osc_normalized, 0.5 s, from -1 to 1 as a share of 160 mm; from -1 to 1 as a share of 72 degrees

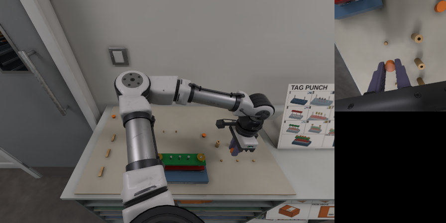R 561 -266 967, -1 0 -100, 100 -1 -1, 20. Base. Head 0 42. Camera 253 0 1453, 74 0 -67, 0 -100 0

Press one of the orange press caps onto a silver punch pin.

[-0.150, 0.642, 0.272, -0.004, -0.004, 0.000, 1.00, 0.000, 0.000, 0.000, 0.000, 0.000]
